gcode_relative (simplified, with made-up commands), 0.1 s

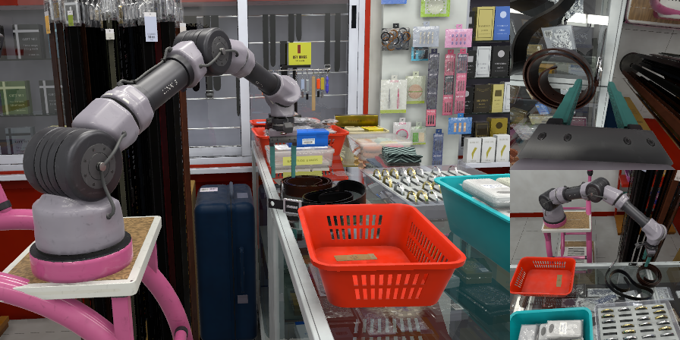R 662 526 64, 0 0 -100, -100 1 0, 50. Camera 496 -1013 419, 5 98 -22, 100 -6 -2

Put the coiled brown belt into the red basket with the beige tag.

G91 G1 X1.3 Y1.4 Z-7.2
